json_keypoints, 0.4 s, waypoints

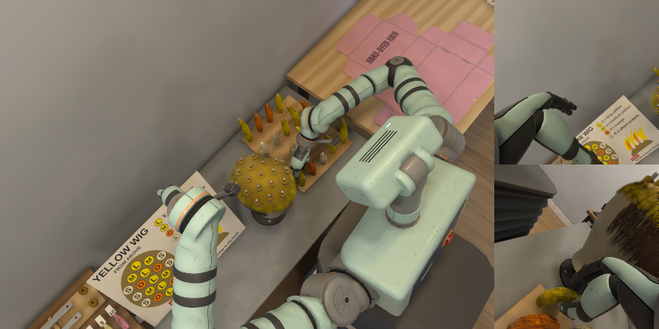R 385 -79 97, -1 4 -100, 0 100 4, 25, tips 13 21 104, 20 58 106, 5 58 105. L 419 275 540, 0 0 -100, -100 0 0, 81, tips 13 10 103, 18 -89 104, 3 -90 105. Base. Camera 93 340 1302, 34 -26 -91, -78 -61 -12
{"right": {"points": [386.3, -83.3, 217.3, 385.3, -100.9, 96.5, 385.4, -56.1, 98.3], "thumb": [12.8, 20.7, 104.4], "index": [20.2, 58.2, 105.6], "middle": [4.9, 58.1, 105.1]}, "left": {"points": [419.3, 275.0, 659.9, 368.9, 274.9, 539.9, 469.5, 274.9, 539.8], "thumb": [12.7, 10.3, 103.3], "index": [17.8, -89.0, 104.3], "middle": [3.4, -89.5, 105.2]}, "base": [0.0, 0.0, 0.000]}

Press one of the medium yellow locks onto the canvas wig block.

{"right": {"points": [380.2, -82.8, 199.5, 379.3, -98.0, 78.7, 379.5, -56.6, 80.6], "thumb": [13.0, 22.8, 104.2], "index": [20.2, 55.5, 105.6], "middle": [4.9, 56.7, 105.1]}, "left": {"points": [419.0, 275.0, 659.9, 368.8, 274.9, 539.9, 469.4, 275.0, 540.0]}}
